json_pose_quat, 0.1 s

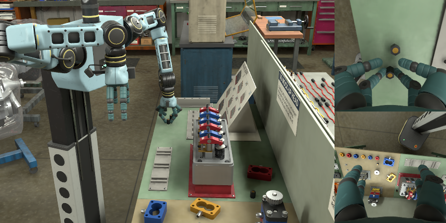R 330 -290 399, 0 0 -100, -44 90 0, 112, tips 19 -66 131, 19 66 131, -19 66 131, -19 -66 131. L 153 448 19, -3 8 -100, 95 31 -1, 26, tips 19 21 109, 19 -21 109, -19 -14 132, -19 14 132. Base. Camera 896 -1171 831, -39 83 -40, 91 41 -2
{"right": {"position": [0.330, -0.290, 0.399], "rotation": [0.001, 0.227, -0.974, 0.000], "gripper": 0.112, "thumb": [0.019, -0.066, 0.131], "index": [0.019, 0.066, 0.131], "middle": [-0.019, 0.066, 0.131], "ring": [-0.019, -0.066, 0.131]}, "left": {"position": [0.153, 0.448, 0.019], "rotation": [0.036, -0.586, -0.809, -0.023], "gripper": 0.026, "thumb": [0.019, 0.021, 0.109], "index": [0.019, -0.021, 0.109], "middle": [-0.019, -0.014, 0.132], "ring": [-0.019, 0.014, 0.132]}, "base": [0.000, 0.000, 0.000]}

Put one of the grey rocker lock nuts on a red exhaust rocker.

{"left": {"position": [0.153, 0.447, 0.029], "index": [0.019, -0.020, 0.109], "middle": [-0.019, -0.002, 0.127], "ring": [-0.019, 0.001, 0.127]}}
